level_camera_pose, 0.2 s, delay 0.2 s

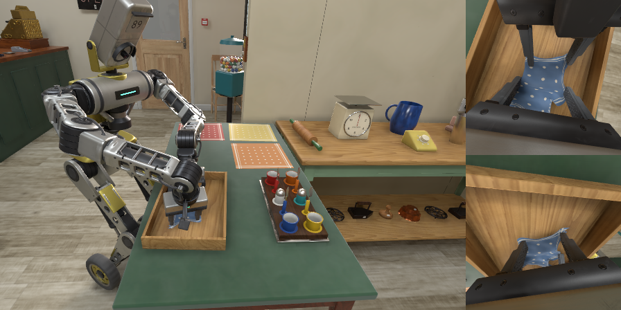R -120 521 579, -13 93 35, -94 0 -34, 65. L -123 521 639, 4 89 -46, -100 0 -9, 86. Base. Camera 543, 2 46 89, 100 -4 0
R470630395487593535406500466065 L469630410504589454400500491086 B500500500

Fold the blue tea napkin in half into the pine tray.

R470635394487593535405498468068 L469635410503590457400499491086
